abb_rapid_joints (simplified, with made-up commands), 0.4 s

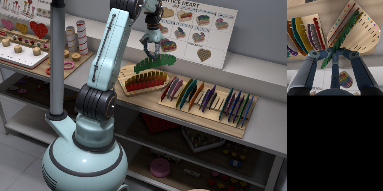R joints -31 25 88 -10 63 -41, 443 244 969, -2 -9 -100, 23 97 -9, 1, tips 0 -10 146, 6 5 146, -6 5 145. Torso joints 231. Base. Camera -546 -914 1906, 49 62 -61, 78 -62 0
MoveAbsJ [-30.6,24.8,88.2,-10.0,62.7,-41.0], v10, fine, tool0;
g_MoveTo 1.2;
Set_thumb [0.0,-10.4,146.2];
Set_index [5.8,4.6,145.5];
Set_middle [-6.4,4.7,145.2];
Set_torso [230.9];
Set_base [0.0,0.0,0.0];

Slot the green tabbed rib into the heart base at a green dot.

MoveAbsJ [-35.6,29.4,88.4,-9.8,58.7,-29.7], v200, fine, tool0;
g_MoveTo 0.0;
Set_thumb [0.0,0.2,140.7];
Set_index [-5.2,-3.3,137.5];
Set_middle [3.3,-2.2,138.3];
Set_base [-0.1,0.0,0.0];
